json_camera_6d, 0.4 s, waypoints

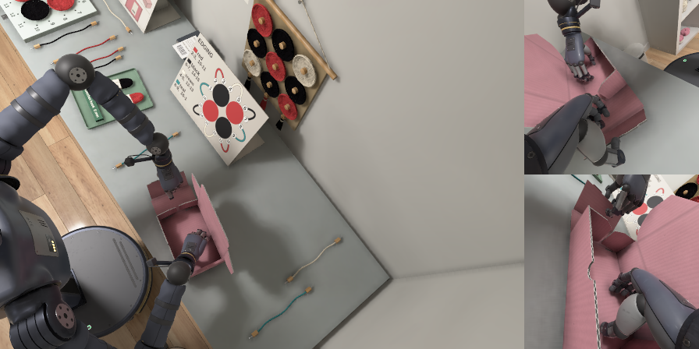R -245 268 1317, 3 34 94, 16 -93 33, 59, tips 8 7 124, 19 78 124, 4 84 125, -13 85 122, -28 87 109. L -353 39 1336, -23 19 96, -40 -91 9, 26, tips 18 -18 106, 16 -75 107, 6 -44 74, -10 -40 66, -21 -39 60. Camera 2169, 17 -33 -93
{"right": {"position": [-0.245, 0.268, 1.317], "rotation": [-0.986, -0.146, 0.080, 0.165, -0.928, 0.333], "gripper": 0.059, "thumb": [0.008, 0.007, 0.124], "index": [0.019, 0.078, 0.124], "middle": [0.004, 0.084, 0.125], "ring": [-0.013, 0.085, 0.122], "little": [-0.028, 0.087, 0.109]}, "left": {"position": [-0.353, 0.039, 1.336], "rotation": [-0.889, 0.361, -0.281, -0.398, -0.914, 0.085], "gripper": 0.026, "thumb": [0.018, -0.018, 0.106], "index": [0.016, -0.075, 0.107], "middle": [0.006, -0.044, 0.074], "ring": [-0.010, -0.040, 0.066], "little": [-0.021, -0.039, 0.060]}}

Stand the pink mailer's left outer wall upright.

{"right": {"position": [-0.247, 0.278, 1.334], "rotation": [-0.987, -0.151, 0.059, 0.162, -0.925, 0.344], "gripper": 0.058, "thumb": [0.015, 0.011, 0.125], "index": [0.021, 0.084, 0.125], "middle": [0.004, 0.084, 0.125], "ring": [-0.013, 0.085, 0.122], "little": [-0.028, 0.086, 0.109]}, "left": {"position": [-0.348, 0.049, 1.339], "rotation": [-0.889, 0.358, -0.287, -0.373, -0.928, 0.000], "gripper": 0.009, "thumb": [0.019, -0.024, 0.105], "index": [0.016, -0.074, 0.107], "middle": [0.006, -0.044, 0.074], "ring": [-0.010, -0.040, 0.066], "little": [-0.021, -0.039, 0.060]}}
